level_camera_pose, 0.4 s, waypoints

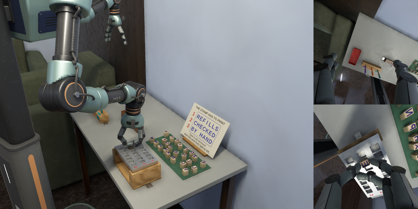R -107 629 902, -8 100 -3, 99 8 11, 5, tips 0 -19 145, 12 18 146, -12 -12 128. L -242 358 1581, 0 100 0, 78 0 -62, 126, tips 0 75 145, 12 -74 147, -12 -74 147. Base. Camera 733, 0 44 90, 100 1 0
R473657475492600497599508511005t500500500i500500500m500500500 L439590645500600500578500438126t500500500i500500500m500500500 B500500500

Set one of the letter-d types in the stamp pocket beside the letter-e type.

R475652476492600497599508511005m500500501 L440590645500600500578500438126
